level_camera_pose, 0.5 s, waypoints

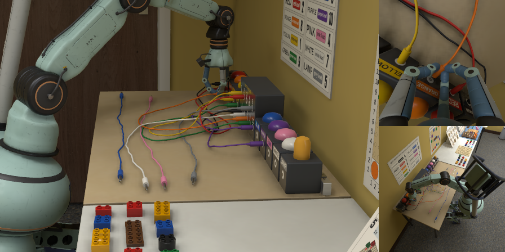R 104 511 2051, 2 100 0, -29 0 96, 8, tips 0 -13 146, 9 9 144, -3 9 142. Base. Camera 1292, 0 29 96, 100 -1 0
R526628763502600500471500596008t500500500i500500500m500500500 B500500500

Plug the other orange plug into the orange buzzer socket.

R530627763527596502472506596027t500530480i469479472m523479477
